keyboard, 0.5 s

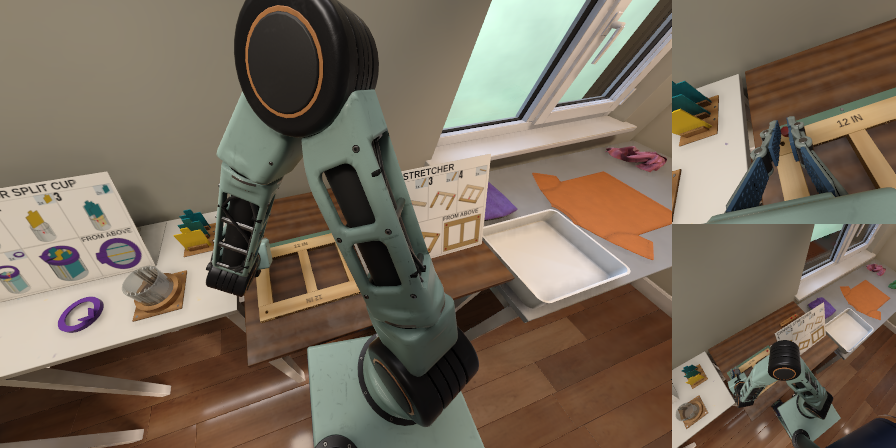R -230 562 387, -15 69 71, 98 0 21, 14. Base. Camera 643, 0 77 64, 100 0 0

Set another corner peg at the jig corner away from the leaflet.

> a13 f14 s8 x14
